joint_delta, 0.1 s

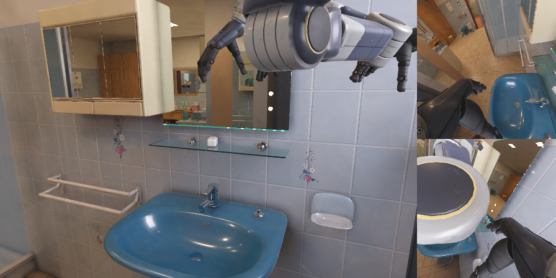R joints 17 64 -40 105 70 -90 15, 431 36 1347, -6 32 -95, 58 79 23, 96, tips 15 -12 123, 21 106 124, 4 106 125, -13 107 122, -28 104 102. L joints -28 95 56 103 -115 -91 42, 368 419 1376, 25 0 -97, 51 -85 13, 96, tips 15 12 123, 21 -106 124, 4 -106 125, -13 -107 122, -28 -104 102. Torso joints 800. Camera -351 149 1352, 89 40 -21, 40 -91 -2

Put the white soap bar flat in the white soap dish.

R500501501498501500499500 L500499501499500500501500
